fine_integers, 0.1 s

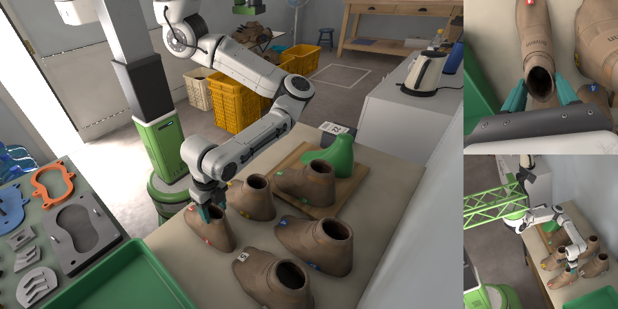R 612 -219 137, 0 0 -100, 1 100 0, 55. Base. Camera 987 -451 701, -58 51 -63, 71 70 -9
61188,-21851,13730,128,31406,-22,5463,0,0,0

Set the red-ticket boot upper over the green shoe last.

61207,-21849,14996,134,31404,-30,4154,6,-4,0
